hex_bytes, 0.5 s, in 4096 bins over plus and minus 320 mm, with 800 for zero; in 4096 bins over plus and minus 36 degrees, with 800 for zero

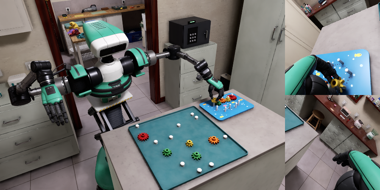R -393 517 722, -1 100 0, 50 0 -87, 96, tips 15 -12 123, 21 106 124, 4 106 125, -13 107 122, -28 104 102. L 400 718 1078, 0 100 0, -88 1 48, 12, tips 15 -33 124, 24 -60 126, 6 -60 125, -10 -43 56, -22 -42 51. Base. Camera 1665, -4 52 85, 100 7 0

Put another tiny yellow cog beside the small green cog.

8008008008008008000008008008008008008008008008008008008008008008007FF800861800800800FFF800800800800800800800800800800800800800800800800800800
